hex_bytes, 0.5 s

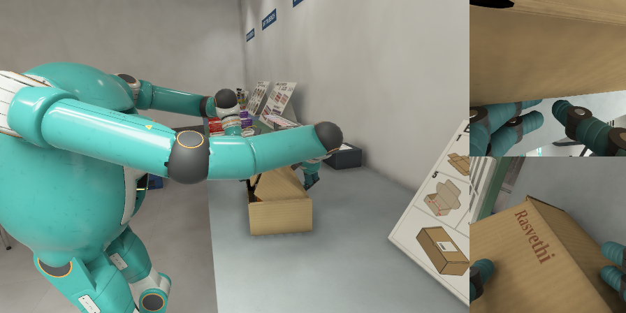R 148 285 744, -15 59 79, 57 71 -42, 94, tips 0 -56 146, 12 54 146, -12 55 146. L 1 285 735, 15 91 -38, -5 -37 -93, 7, tips 0 12 146, 12 -12 147, -12 -11 146. Base. Camera 1197, -3 29 96, 100 9 0

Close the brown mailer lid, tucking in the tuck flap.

8018127E97F98128135FF8008008008008008008008008008707F982580767E793F2E80080080080080C7F6800800800800800800
